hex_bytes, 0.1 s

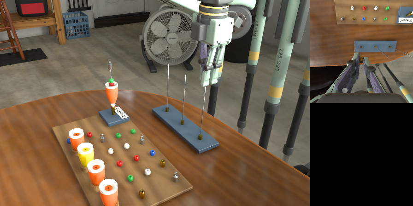R 128 296 655, -1 100 0, -51 0 86, 10. Base. Camera 1258, 0 49 87, 100 -1 0

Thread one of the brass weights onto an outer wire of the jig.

801800848800800800ECC800800800
